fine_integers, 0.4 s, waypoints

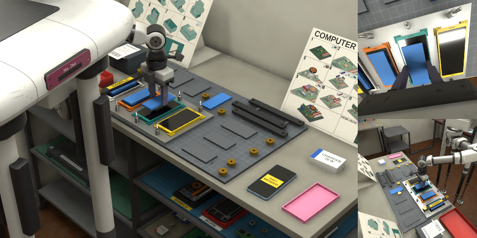R 660 15 919, 0 -1 -100, -28 -96 1, 45. Base. Camera -774 -891 1929, 73 42 -54, 49 -87 -2
65952,1475,91923,30985,-4497,31,4530,0,0,0

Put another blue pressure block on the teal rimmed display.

65929,1513,90552,30987,-4490,33,4152,19,4,1
